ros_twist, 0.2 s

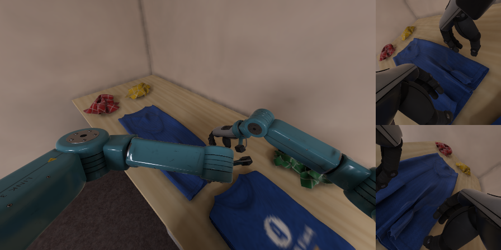R 563 -128 883, 1 1 -100, 73 68 2, 36, tips 15 21 124, 21 72 125, 4 73 126. L 438 -61 888, -2 -16 -99, -89 -44 9, 36, tips 15 -21 124, 21 -72 125, 4 -72 126. Base. Head 0 40. Camera 164 0 1344, 77 0 -64, 0 -100 0

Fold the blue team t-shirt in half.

right_twist: {linear: {x: 0.000, y: 0.000, z: 0.000}, angular: {x: 0.00, y: 0.00, z: 0.00}}
right_gripper: {position: 0.037}
right_thumb: {thumb_x: 0.000, thumb_y: 0.000, thumb_z: 0.000}
right_index: {index_x: 0.000, index_y: 0.000, index_z: 0.000}
right_middle: {middle_x: 0.000, middle_y: 0.000, middle_z: 0.000}
left_twist: {linear: {x: -0.008, y: 0.145, z: -0.053}, angular: {x: 0.41, y: 0.03, z: 0.68}}
left_gripper: {position: 0.036}
left_thumb: {thumb_x: 0.000, thumb_y: 0.000, thumb_z: 0.000}
left_index: {index_x: 0.000, index_y: 0.000, index_z: 0.000}
left_middle: {middle_x: 0.000, middle_y: 0.000, middle_z: 0.000}
cmd_vel: {linear: {x: 0.000, y: 0.000}, angular: {z: 0.00}}
head: {pan: 0.00, tilt: 0.00}
